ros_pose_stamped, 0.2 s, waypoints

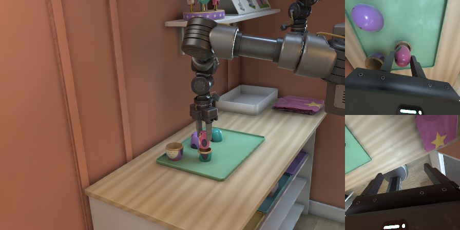R 474 -275 323, 0 0 -100, 0 -100 0, 110. L 532 295 106, 0 0 -100, -99 12 0, 42. Camera -301 1193 633, 70 -63 -34, -68 -73 -5
right_pose: {position: {x: 0.4740, y: -0.2748, z: 0.3228}, orientation: {x: -1.000, y: 0.000, z: 0.000, w: 0.000}}
right_gripper: {position: 0.1100}
left_pose: {position: {x: 0.5319, y: 0.2945, z: 0.1065}, orientation: {x: 0.663, y: -0.748, z: 0.001, w: 0.003}}
left_gripper: {position: 0.0424}

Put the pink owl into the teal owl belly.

right_pose: {position: {x: 0.4738, y: -0.2746, z: 0.3229}, orientation: {x: -1.000, y: 0.000, z: 0.000, w: 0.000}}
left_pose: {position: {x: 0.5320, y: 0.2942, z: 0.1061}, orientation: {x: 0.661, y: -0.750, z: 0.001, w: 0.003}}
left_gripper: {position: 0.0331}
